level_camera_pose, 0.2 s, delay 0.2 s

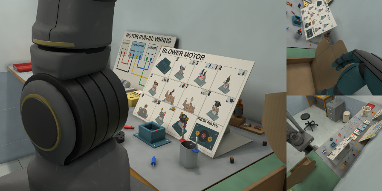R 270 38 283, 0 100 0, 30 0 95, 58, tips 13 5 105, 18 75 106, 3 76 105. Base. Camera 411, 0 30 95, 100 1 0
R568510321500600500530500595058t500500500i500500500m500500500 B500500500

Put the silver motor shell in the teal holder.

R561510331500600500496500600055t500501500i500500499m500498500
